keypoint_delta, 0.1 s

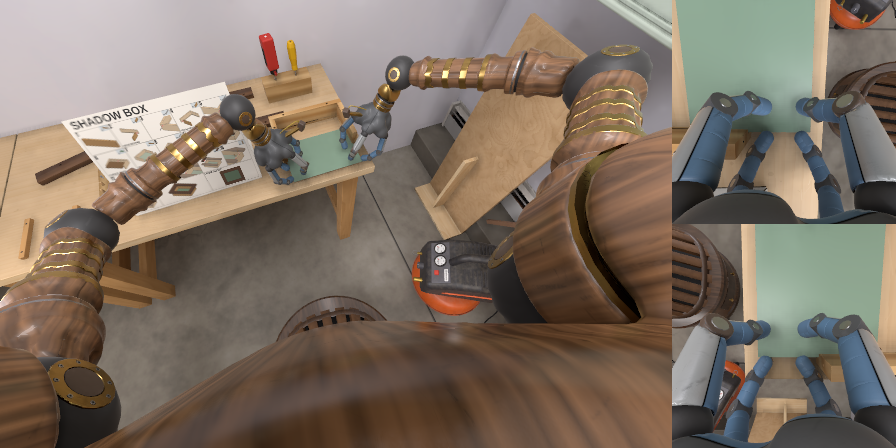R 68 710 616, -38 91 -16, 36 30 88, 55, tips 0 -37 179, 38 0 179, 0 38 179, -38 0 179. L -144 712 538, 34 93 11, 87 -27 -42, 50, tips 0 35 179, 35 0 179, 0 -35 178, -35 0 179. Base. Camera 744, 0 91 42, 100 0 0

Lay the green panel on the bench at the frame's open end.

R497501499493493487500503507t500492500i508500500m506505499r499494497 L503500500515495494490505507t500509500i510500500m507491500r498508497 B500500500
